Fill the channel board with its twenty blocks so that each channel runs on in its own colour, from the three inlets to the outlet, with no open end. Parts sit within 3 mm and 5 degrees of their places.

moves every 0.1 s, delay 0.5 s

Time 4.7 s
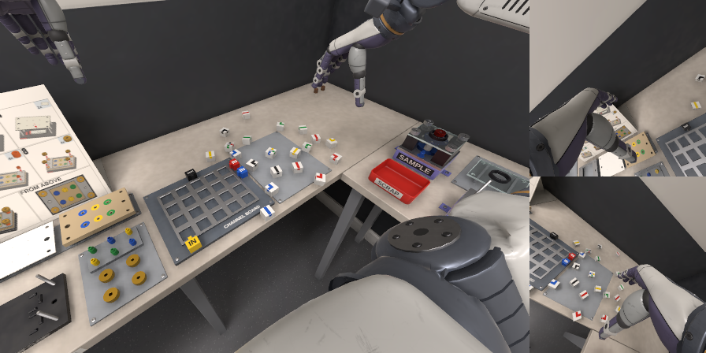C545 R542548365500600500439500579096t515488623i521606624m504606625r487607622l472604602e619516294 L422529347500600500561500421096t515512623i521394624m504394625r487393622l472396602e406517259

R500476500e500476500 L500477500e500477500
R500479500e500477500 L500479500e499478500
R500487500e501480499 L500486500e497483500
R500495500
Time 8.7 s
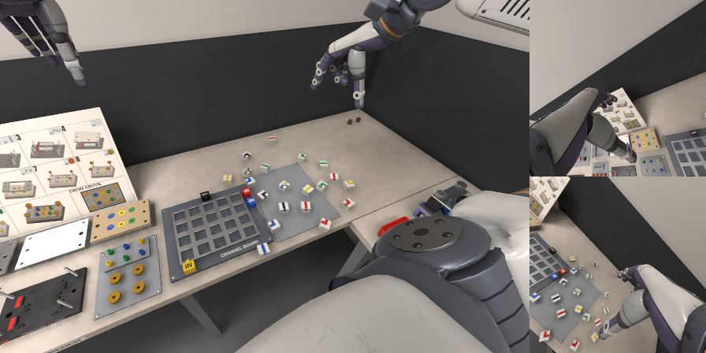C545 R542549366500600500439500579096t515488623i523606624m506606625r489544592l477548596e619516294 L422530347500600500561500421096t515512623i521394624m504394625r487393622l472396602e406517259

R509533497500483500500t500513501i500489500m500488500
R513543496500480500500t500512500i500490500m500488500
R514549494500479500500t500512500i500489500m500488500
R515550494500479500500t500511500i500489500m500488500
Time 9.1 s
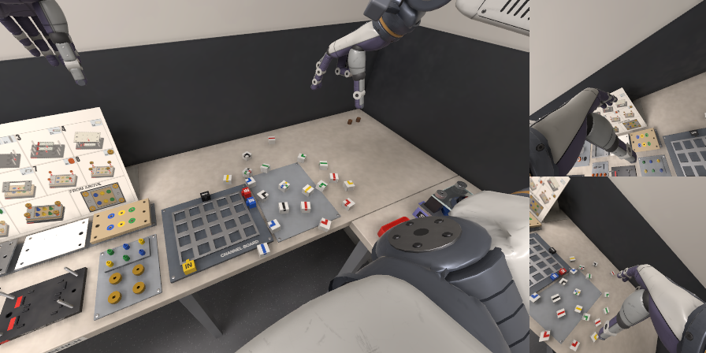C545 R542549366500600500439500579096t515488623i523605624m506606625r490540567l478538562e619516294 L422530347500600500561500421096t515512623i521394624m504394625r487393622l472396602e406517259

R515549494500479500500t500511500i500490500m500488500
R515548494500478500500t500509500i500495500m500495500
R515548494500478499500t500502500i500496500m500495500
R515546494500478499500t500503500
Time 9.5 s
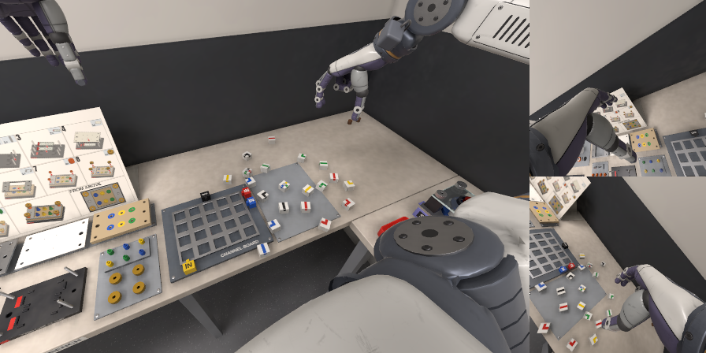C545 R545560364500600500425500566071t515504625i523588626m506590625r490540566l479539560e622523293 L422530347500600500561500421096t515512623i521394624m504394625r487393622l472396602e406517259

R515544495500478500500t500503499i500496499m500497499r500500499l500500499
R514543494500478500500t500501500i500499500m500499500
R515542494500478500500t500501500
R515541494500478499500
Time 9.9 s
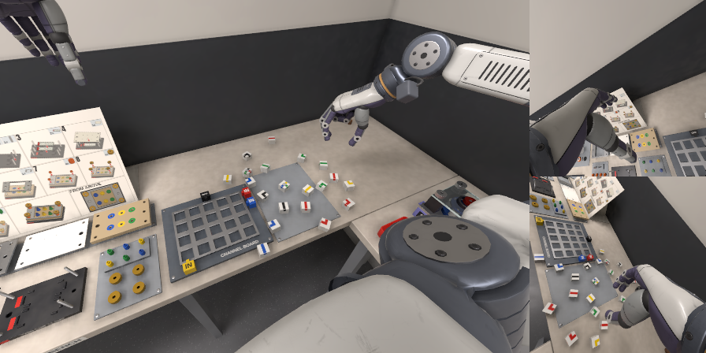C545 R551579362499600500409500542043t515517625i523575626m506576625r490540566l479539560e625530291 L422530347500600500561500421096t515512623i521394624m504394625r487393622l472396602e406517259

R515538495501479500500i500501500r500500501
R514537495501479500500
R514534494500478500500
R514533494500478499500
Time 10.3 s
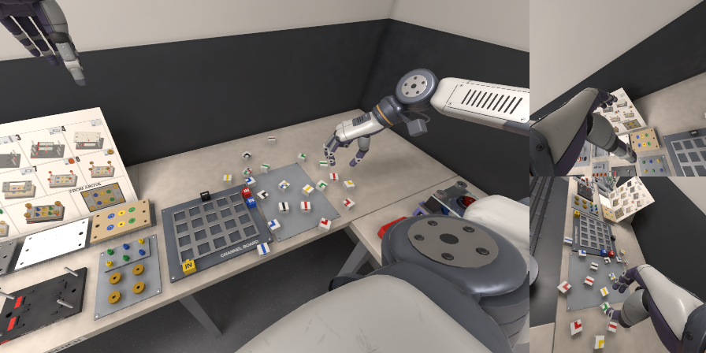C545 R556596360500600500401500514037t515520624i523572625m506573625r490540566l479539559e625535293 L422530347500600500561500421096t515512623i521394624m504394625r487393622l472396602e406517259

R514528495500478499500
R513523495500479500500
R510516496500481500500
R508510497500484500500
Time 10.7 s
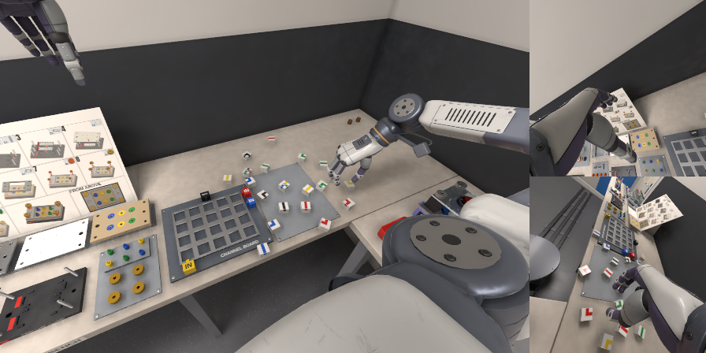C545 R562611358500600500401500486038t515520624i523573626m506574625r490540566l479539559e624539298 L422530347500600500561500421096t515512623i521394624m504394625r487393622l472396602e406517259

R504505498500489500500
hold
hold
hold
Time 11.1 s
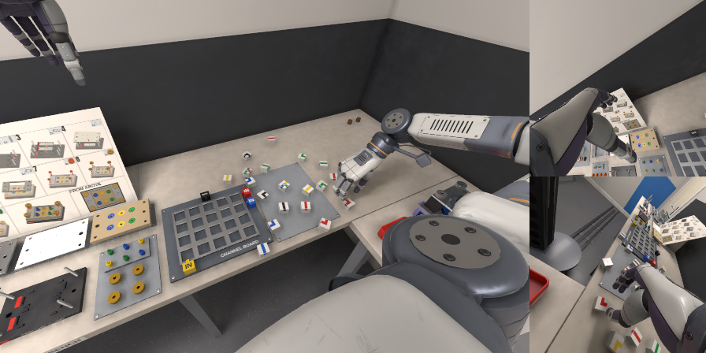C545 R567622356500600500409500458038t515520624i523574626m506574625r490540566l479539559e622542304 L422530347500600500561500421096t515512623i521394624m504394625r487393622l472396602e406517259

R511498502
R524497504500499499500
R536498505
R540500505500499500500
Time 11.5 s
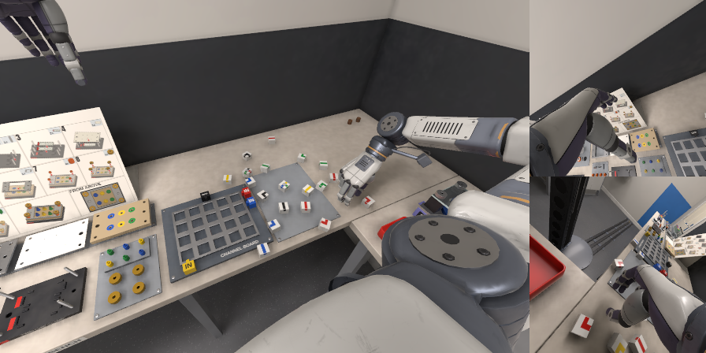C545 R569625355499600500417500444038t515520624i523574626m506574625r490540566l479539559e620543307 L422530347500600500561500421096t515512623i521394624m504394625r487393622l472396602e406517259

R535502504
R526502503500499500500
R513502501
hold
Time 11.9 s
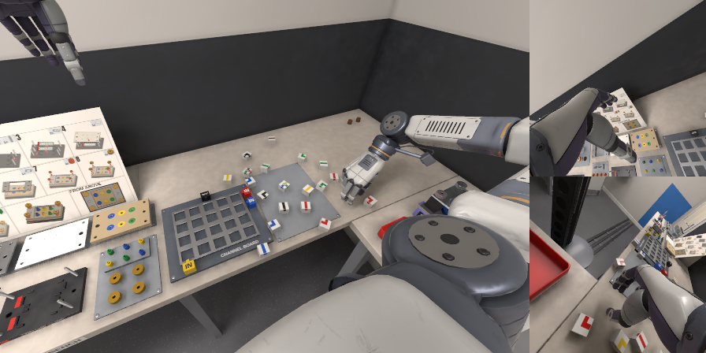C545 R573625356500600500417500444038t515520624i523574626m506574625r490540566l479539559e621542306 L422530347500600500561500421096t515512623i521394624m504394625r487393622l472396602e406517259

hold
hold
hold
R500510501t500503500i500498500m500498500r500500499
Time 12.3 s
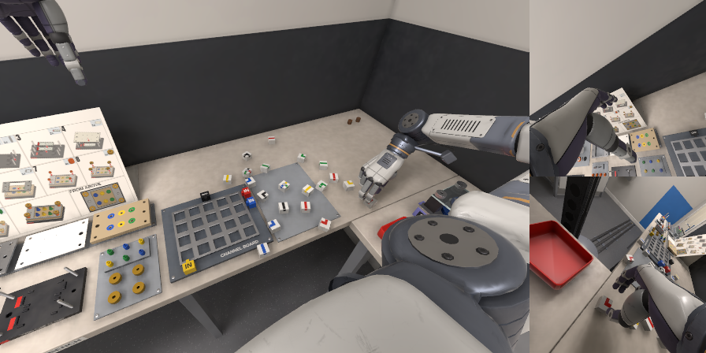C545 R586625357500600500418500443038t515520624i523574626m506574625r490540566l479539559e621542305 L422530347500600500561500421096t515512623i521394624m504394625r487393622l472396602e405517259

R500519501t500506499i500497499m500497499r500500497l500500498
R500520501t500505500i500495500m500495500r500501500l500500501
R500514500t500504500i500495500m500495500r500500501l500500501
R500507500t500503500m500496500
Rt500504500i500495500m500495500
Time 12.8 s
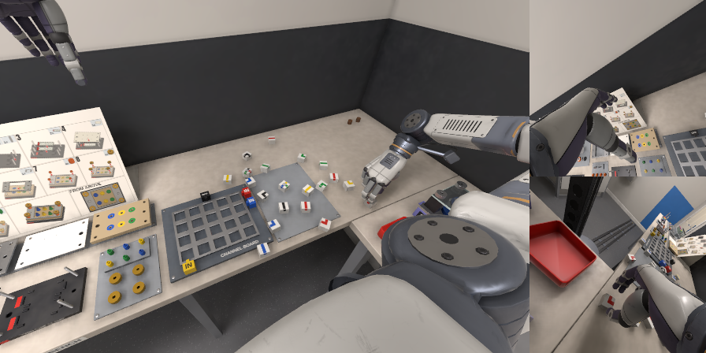C545 R588625357500600500418500443038t515520624i523574626m506574625r490540566l479539559e621542305 L422530347500600500561500421096t515512623i521394624m504394625r487393622l472396602e406517259

R500500500t500499500i500495500m500498500
Rt500502500i500499500m500499500
Rt500508498i500499499m500498499r500500498l501500498
Rr500500497
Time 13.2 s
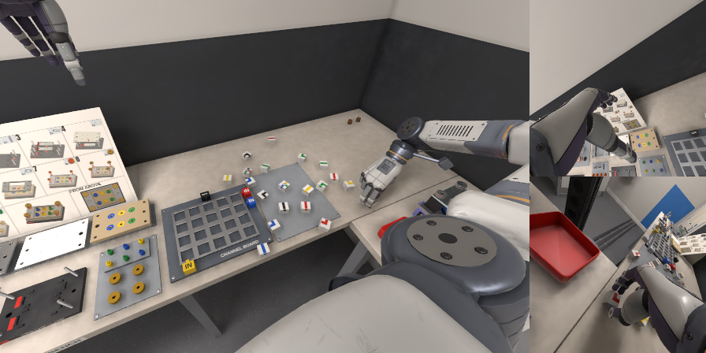C545 R588632358500600500418500443028t515526624i523569625m506569625r490540566l478539559e620543307 L422530347500600500561500421096t515512623i521394624m504394625r487393622l472396602e406517259

Rt501509498i500496499m500496499r500500497l501500497
R500493500r500500497
R500479500t501507499r500500497l501500498
R493468500i499496499r500500497l500500498
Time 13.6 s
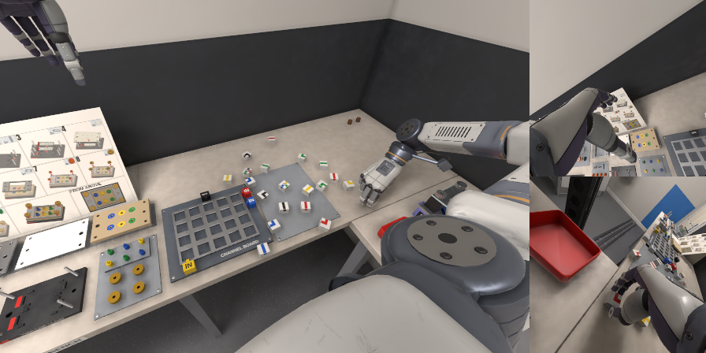C545 R588632358500600500418500443026t515525625i524565626m506566625r490540566l478539560e620543308 L422530347500600500561500421096t515512623i521394624m504394625r487393622l472396602e406517259

R481466498500501500500
R465474496500502500500r500501497l500501498
R451485495500503500500
R442494495499503500500
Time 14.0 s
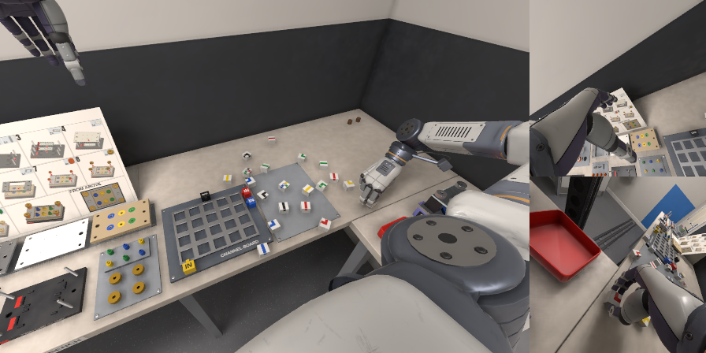C545 R588632358500600500418500443024t515527624i524566625m506567626r490540563l479539557e620543307 L422530347500600500561500421096t515512623i521394624m504394625r487393622l472396602e406517259

R439498494499503500500r500501499l500501499
R438500494
R439500494500503501500
R439500494500503501500r499501499
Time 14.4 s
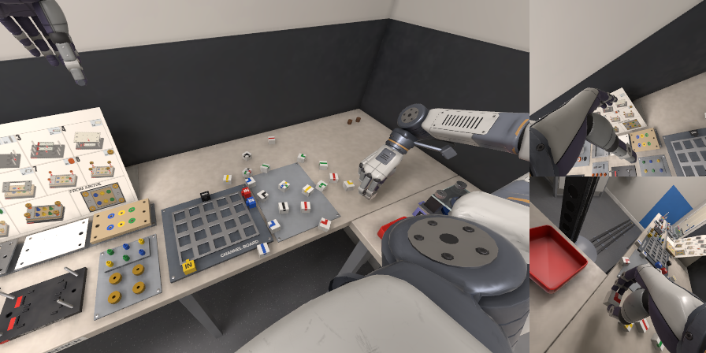C545 R581620357500600501418500443024t516527625i524566625m506566626r490540560l479539554e622541304 L422530347500600500561500421096t515512623i521394624m504394625r487393622l472396602e405517259

R438499494501503501500
R438500494501503500500
R438500494500503500500
R439500494500503501500
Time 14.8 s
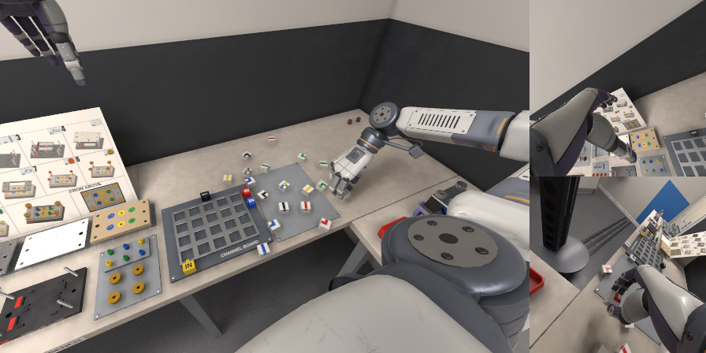C545 R558618354501600500416501447024t516527625i524566625m506566626r490541558l478541553e619543309 L422530347500600500561500421096t515512623i521394624m504394625r487393622l472396602e406517259

R439500494500502501500
R439499495500503501500
R439500494500503500500e463516532
R438500494500503500500e460513531
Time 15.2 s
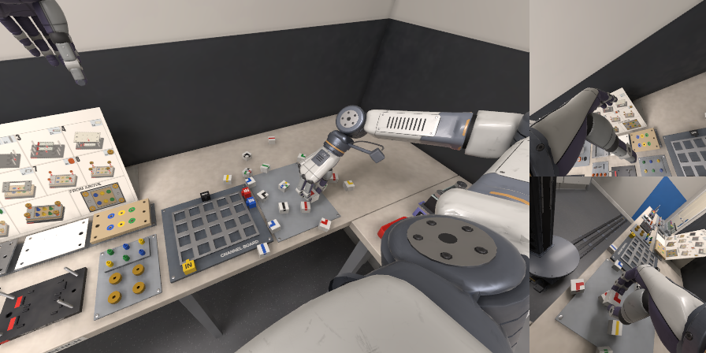C545 R535618352501600500414501450024t516527625i524566625m506566626r490542557l478541553e614547318 L422530347500600500561500421096t515512623i521394624m504394625r487393622l472396602e406517259

R438501494501503500500e456511530
R441503494500503501500
R446507494500503501500
R456510496
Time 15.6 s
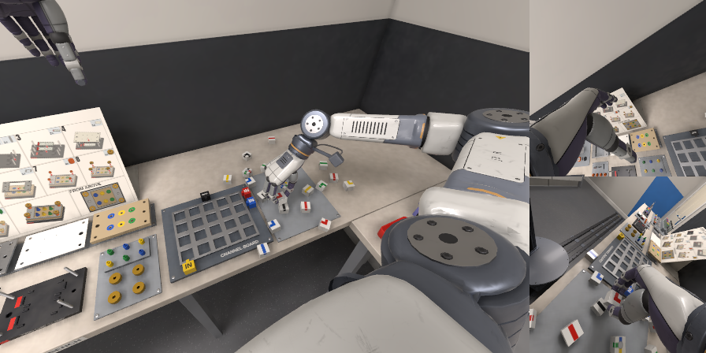C545 R511619350500600500412500453024t516527625i524566625m506566625r490542557l478541553e603555330 L422530347500600500561500421096t515512623i521394624m504394625r487393622l472396602e406517259

R467511497501502500500
R480509498
R491505498
hold
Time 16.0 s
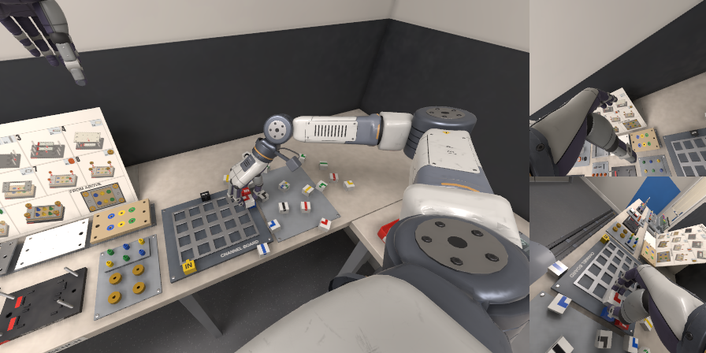C545 R488619347501600500410500456024t516527625i524566625m506566625r490542557l478541553e586560341 L422530347500600500561500421096t515512623i521394624m504394625r487393622l472396602e406517259

R501500500500500501500
hold
hold
R499508501
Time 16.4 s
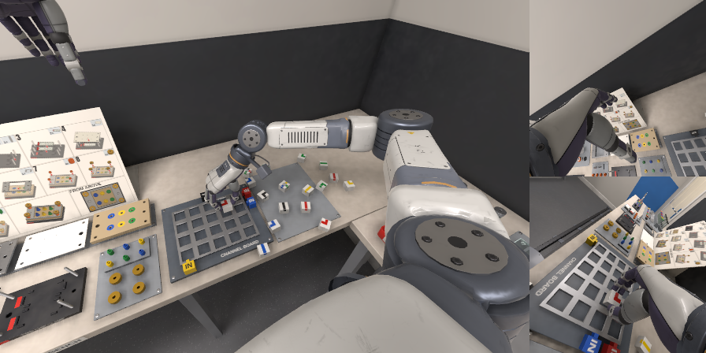C545 R474623346501600500409501459024t516527625i524566625m506566625r490542557l478541553e574564346 L422530347500600500561500421096t515512623i521394624m504394625r487393622l472396602e406517259

R499515502
R499517501
R500513500
R500508500
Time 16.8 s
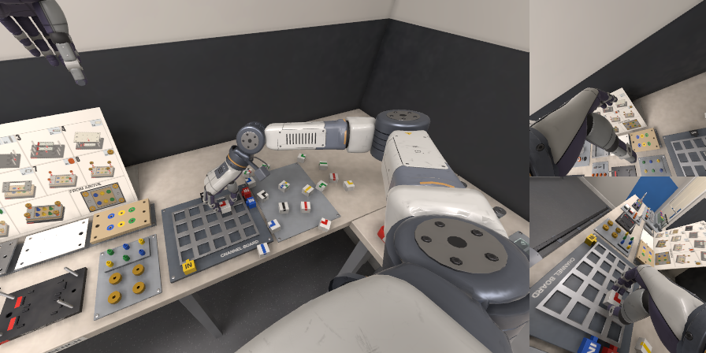C545 R473623346500600500409500459024t516527625i524566625m506566625r490542557l478541553e574564346 L422530347500600500561500421096t515512623i521394624m504394625r487393622l472396602e406517259

Rt500506499i500498500m500497499
Rt500502500i500499500m500499500
Rt500499500i500501500m500501500
Rt500497500i500503500m500503500
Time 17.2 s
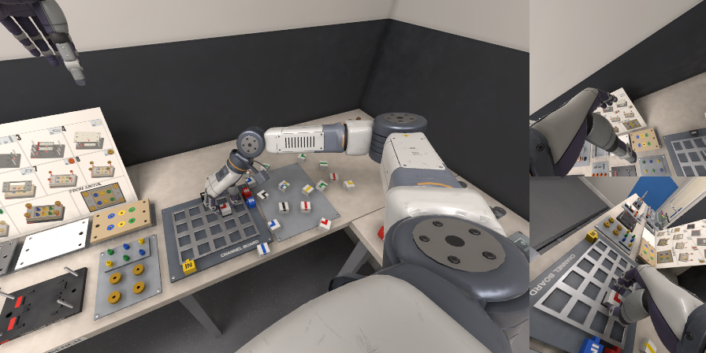C545 R473628346500600500409500459024t516527625i524566625m506566625r490542557l478541553e573566346 L422530347500600500561500421096t515512623i521394624m504394625r487393622l472396602e406517259

Rt500497500i500503500m500503500
hold
Rr500500502l500500502
hold
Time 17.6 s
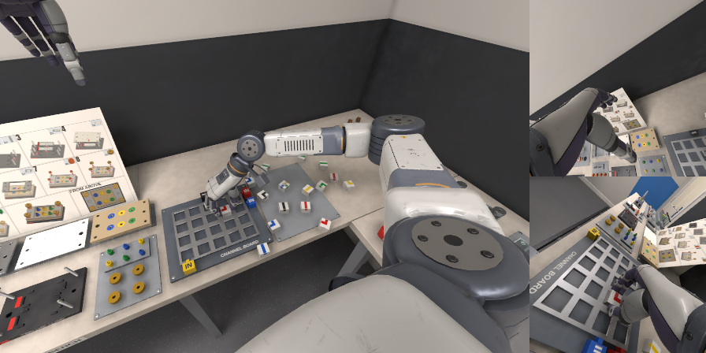C545 R473630346500600500409500459025t515527625i524567626m506566626r490542557l478541553e573567346 L422530347500600500561500421096t515512623i521394624m504394625r487393622l472396602e406517259

R500493500r500499506l501498504
R500482500
R502474505500499500500t500497500i500503500m500504500r500501503l500500503
R508474513500497500500r500500502l500500502
R514481524500497500500i500503500r500500502l500500502e505489500
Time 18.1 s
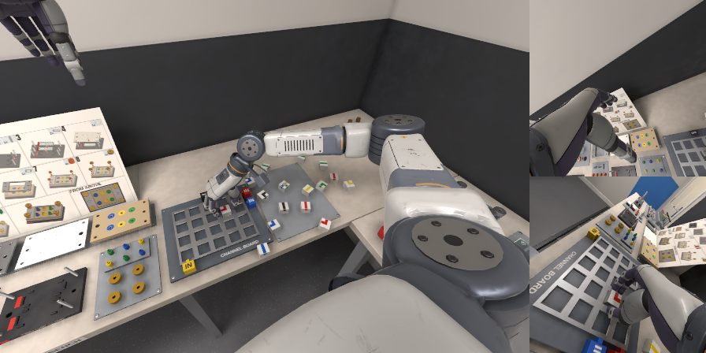C545 R473630346500600500409500459031t515523625i524570626m506570626r490542558l478541553e573567346 L422530347500600500561500421096t515512623i521394624m504394625r487393622l472396602e406517259

R520491535500496500500
R523499541500496500500r500499501
R525503544500496500500r500499501
R524507542500496499500
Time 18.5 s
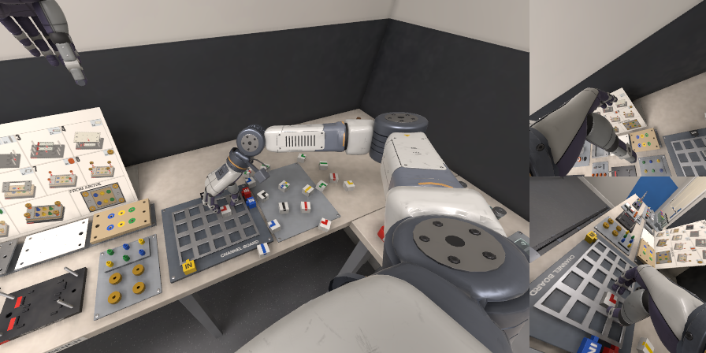C545 R473624347500600500409500458033t515523625i524570626m506570626r490541563l479539557e574565346 L422530347500600500561500421096t515512623i521394624m504394625r487393622l472396602e406517259

R522510538500496499500
R518513531500496500500
R514513524500497500500
R508511515500498500500
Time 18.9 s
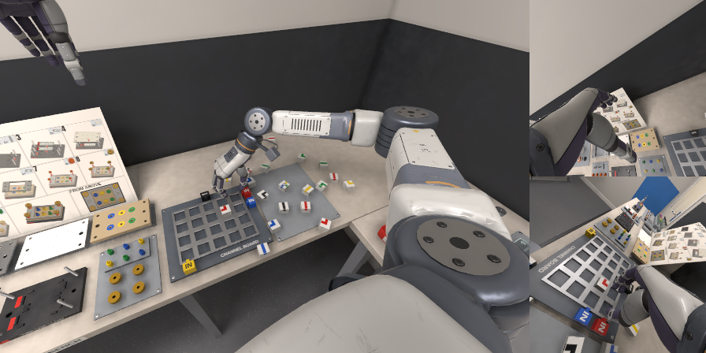C545 R480619358500600500411500454038t515520625i524573626m506574626r490541565l478539559e576562346 L422530347500600500561500421096t515512623i521394624m504394625r487393622l472396602e406517259

hold
hold
hold
R500507499t500503499i500498499m500498499
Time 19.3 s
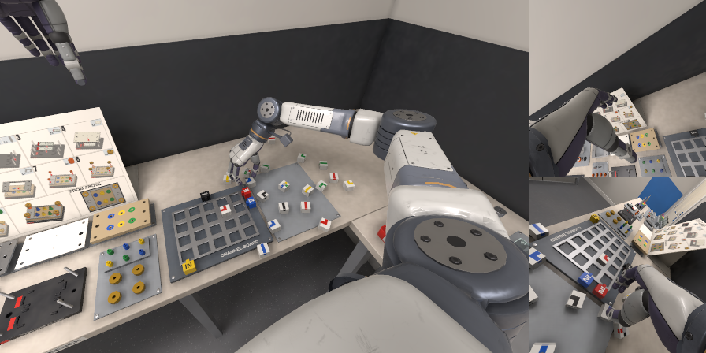C545 R488622373500600500414500449038t515520625i524573626m506574626r490540566l478539559e575564346 L422530347500600500561500421096t515512623i521394624m504394625r487393622l472396602e406517259

R499514499t500507500i500494500m500494500
R499516499t500506500i500495500
R499512500i500496500m500495500e497501501
R500507500t500505500i500495500m500494500
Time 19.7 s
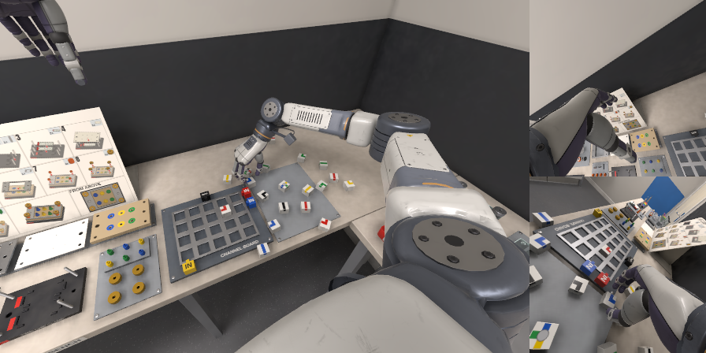C545 R490625377500600500415500448038t515520625i524573626m506574626r490540566l478539559e574565346 L422530347500600500561500421096t515512623i521394624m504394625r487393622l472396602e406517259

Rt499500500i500495500m500499500
Rt500502499i500499500m500499499
Rt500507498i499499499m500497498r500500499l501500499
Rt501510498i499499499r500500497l501500497
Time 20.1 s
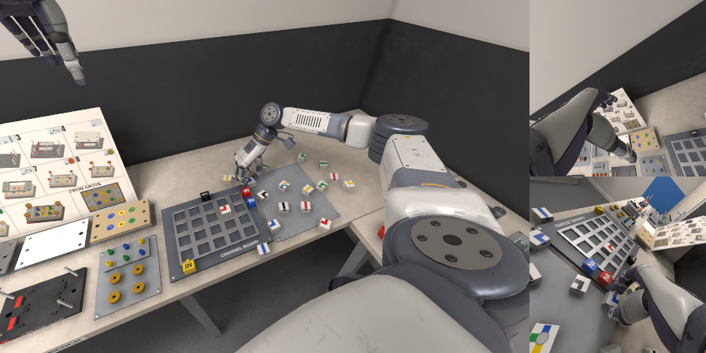C545 R490629377500600500415500448028t515526625i524569626m506569626r490540566l478539559e573567346 L422530347500600500561500421096t515512623i521394624m504394625r487393622l472396602e406517259

Ri499497499
Rt501508498m500496499r500500497
R500492500r500500497l500500498
R500479500l500500498
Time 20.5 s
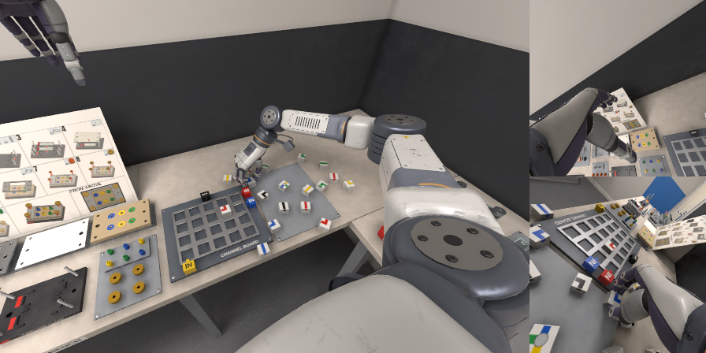C545 R490631377500600500415500448026t515525625i524566626m506567626r490540566l478539559e573567346 L422530347500600500561500421096t515512623i521394624m504394625r487393622l472396602e406517259

R500468495r500500497l500501498
R500468484500501500500
R501476471500502500500t500507499r500501498l500501498
R501488459500503500500
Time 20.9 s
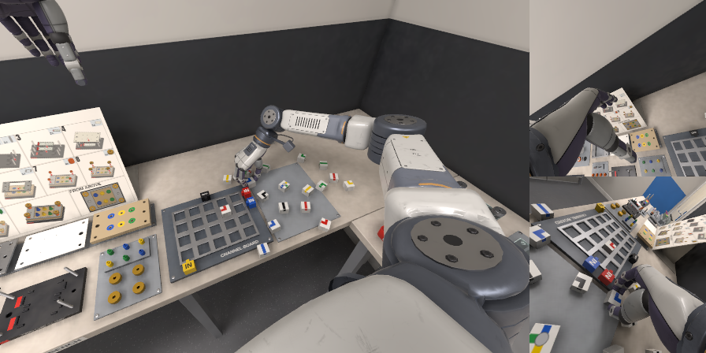C545 R490631377500600500415500448024t515527624i523567625m506567625r490540563l479539556e573567346 L422530347500600500561500421096t515512623i521394624m504394625r487393622l472396602e406517259

R502496452500504500500
R502500449499504500500i500497499r500501499
R502501448499504500500e522493489
R502502448499503500500e519494490
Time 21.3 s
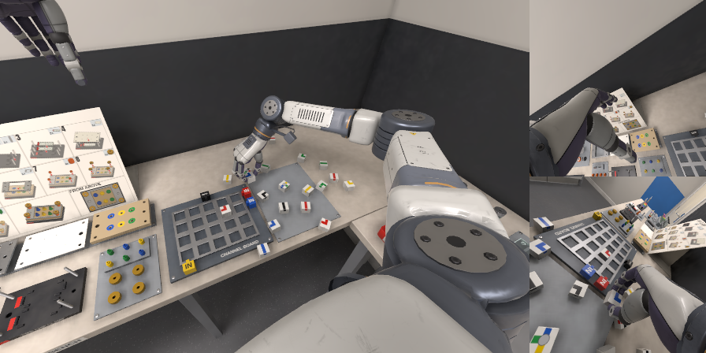C545 R490621374500600500415500448024t515528624i523567625m506567625r490540560l478540554e576563346 L422530347500600500561500421096t515512623i521394624m504394625r487393622l472396602e406517259

R502504450500503500500e516495491
R502507454500504500500e513498492
R501510462e508499495
R501511472499503500500
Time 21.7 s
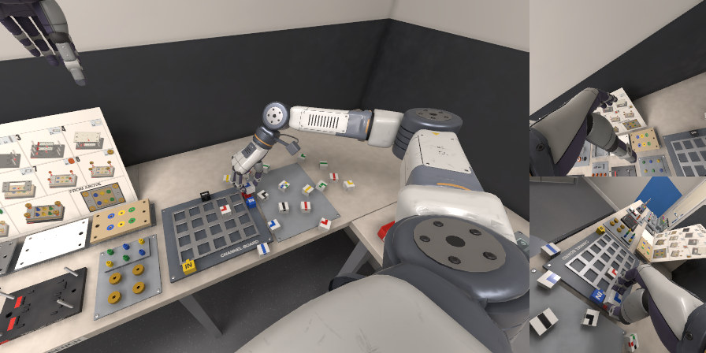C545 R491618357500600500412500452024t515527625i523567625m506566625r490541558l478541553e585561342 L422530347500600500561500421096t515512623i521394624m504394625r487393622l472396602e406517259

R500509483
hold
R500501498
hold
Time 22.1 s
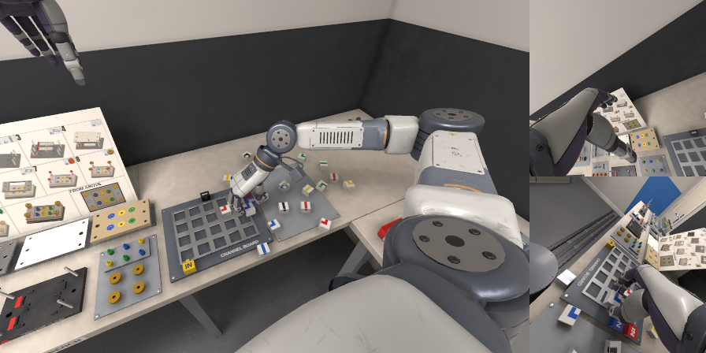C545 R492620338500600501410501456024t515527625i524567625m506566625r490541558l478541552e591559338 L422530347500600500561500421096t515512623i521394624m504394625r487393622l472396602e406517259

hold
R501508500
R501516500500499500500
R501518500
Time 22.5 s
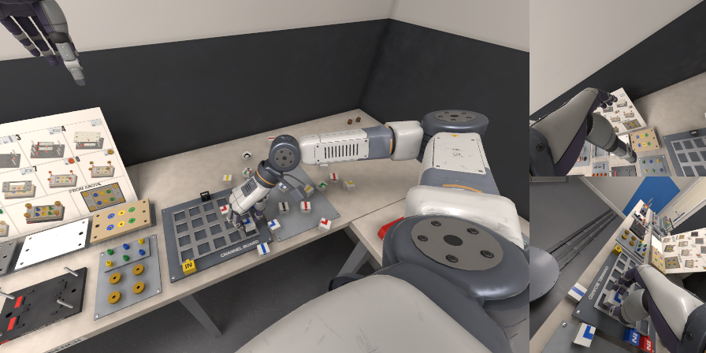C545 R492623330500600500409500459024t515527625i524567625m506566625r490541558l478541552e593559337 L422530347500600500561500421096t515512623i521394624m504394625r487393622l472396602e406517259

R500514501
R500508500
R500504500t500506499i500498500m500497499r500501499
Rt500502500i500499500m500499500r500501500
R500499500t500499500i500501500m500501500r500499500
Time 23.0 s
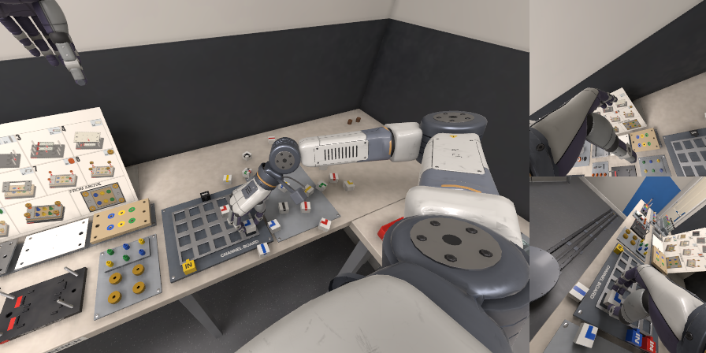C545 R492626330500600500409500458024t515527625i524567625m506566625r490541558l478541552e592560338 L422530347500600500561500421096t515512623i521394624m504394625r487393622l472396602e406517259

Rt500497500i500503500m500503500r500499500
hold
hold
Rt500498500i500499500m500501500r500500503l500500502
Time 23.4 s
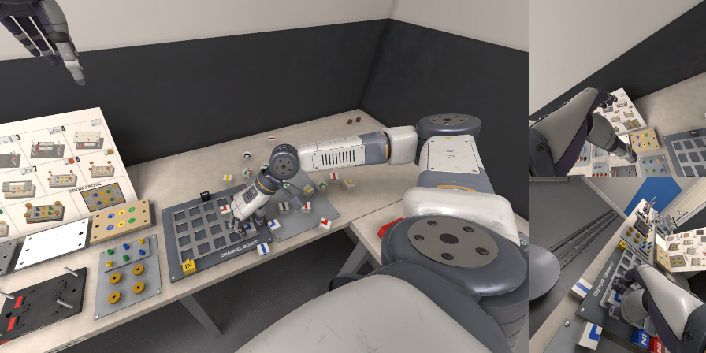C545 R492630330500600500409500458025t515527625i524567625m506566625r490542558l478541552e592562338 L422530347500600500561500421096t515512623i521394624m504394625r487393622l472396602e406517259

Rt500499500i500499500r500499504l500500503
R500494500l500499503
R500483500i500501500
R502475505500504500500t500497500i500504500m500503500r500500502l500500502
R507474512500512500500l500500502
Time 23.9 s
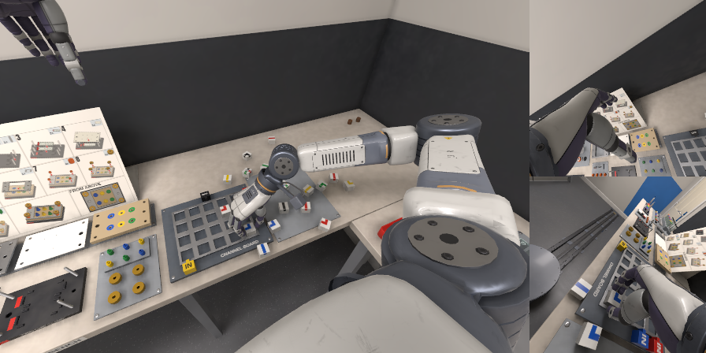C545 R492629330500600500409500458031t515524625i524570625m507569625r490541558l478541552e592561338 L422530347500600500561500421096t515512623i521394624m504394625r487393622l472396602e406517259

R514481522500520500500r500500502
R521490530500525500500r500500502l500500502
R524497536500527500500r500500502l501500501
R526500539500528500500r500500502l501499502
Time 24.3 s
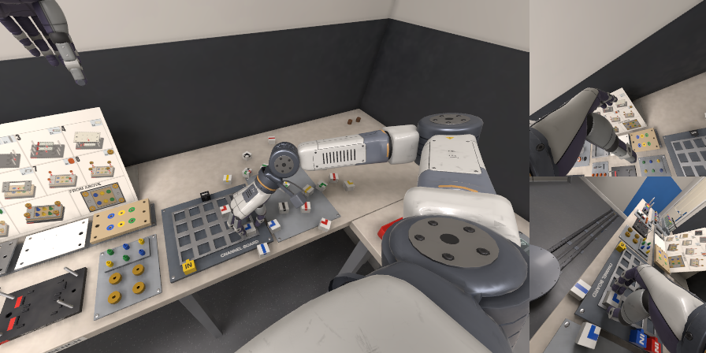C545 R492627330500600500409500458031t515523625i524569625m507570625r490540562l478540556e592561337 L422530347500600500561500421096t515512623i521394624m504394625r487393622l472396602e406517259

R525500540501528500500
R525500539501528500500
R525501539500528500500
R525503539500528500500
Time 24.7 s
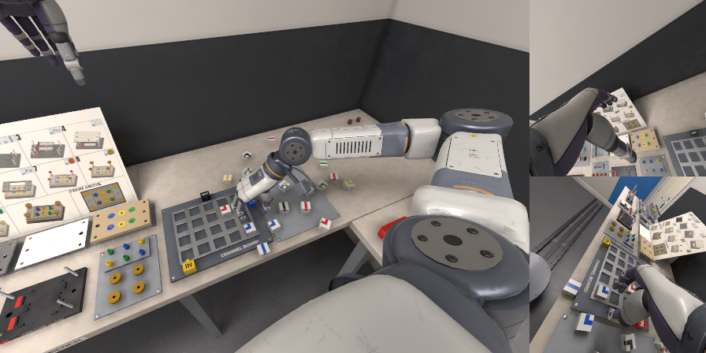C545 R497619338500600500402500479037t515521625i524573625m507573626r490540564l478540558e599556333 L422530347500600500561500421096t515512623i521394624m504394625r487393622l472396602e406517259

R524507537500528500500
R523511534501528500500
R519513528501526500500
R513512520501521500500
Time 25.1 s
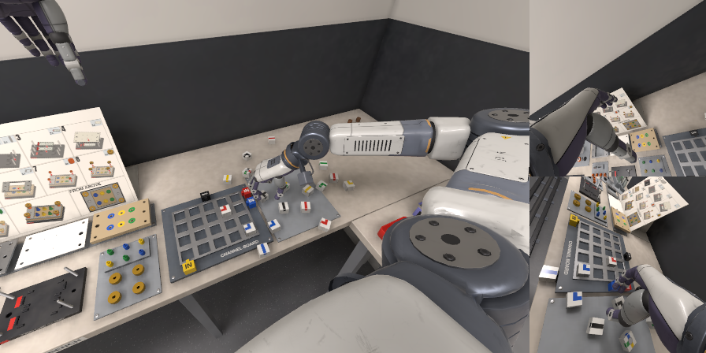C545 R506619353500600500401500516037t515521625i524573625m507573626r490540566l479539560e607553326 L422530347500600500561500421096t515512623i521394624m504394625r487393622l472396602e406517259

R508509513500515500500
R503505506
hold
hold
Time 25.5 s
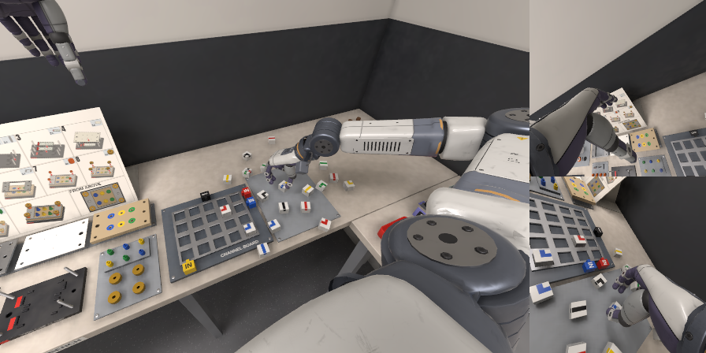C545 R516621367500600500414500551037t515521625i524573625m507573626r490540566l479539560e609551323 L422530347500600500561500421096t515512623i521394624m504394625r487393622l472396602e406517259

hold
R499507499t500502500i500498500m500498500
R499514499t500506500i500495500m500495500
R499517499t500506500m500495500
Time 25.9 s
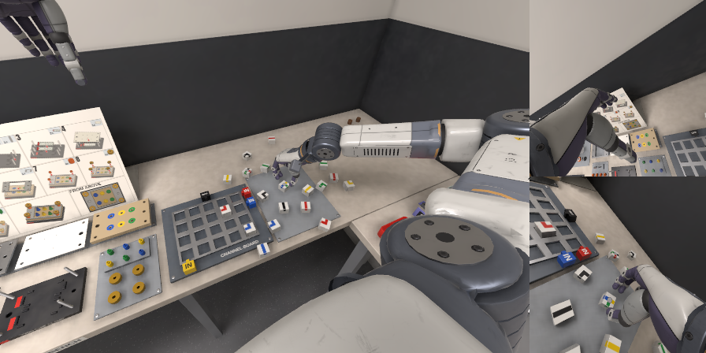C545 R520625373499600500427500568037t515521625i524573625m507573626r490540566l479539560e609551324 L422530347500600500561500421096t515512623i521394624m504394625r487393622l472396602e406517259

R500513500t500506500i500495500m500494500
R500507500t500506500i500495500m500494500
Rt500501500i500495500m500497500
Rt500504499i500499500m500498499
R500502500500500499500t501509497i499498499m499497498r500501498l500500498
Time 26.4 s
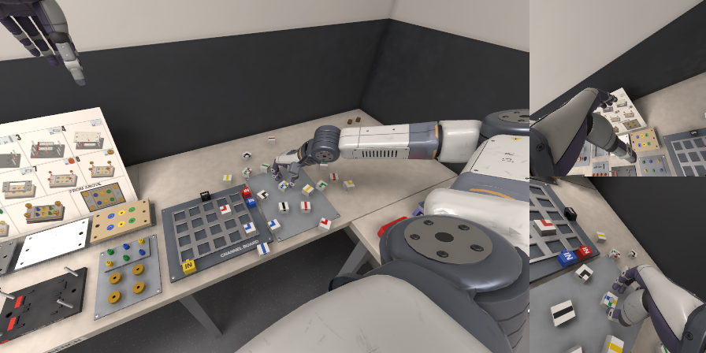C545 R519627373499600500427500568033t515523625i524571625m507571626r490540566l479539560e609552324 L422530347500600500561500421096t515512623i521394624m504394625r487393622l472396602e406517259

Rt501510497r500500497l501500497
Rt501510498i499496499m500496499
Rm500495499r500500497l501500497
R500493500r500500497
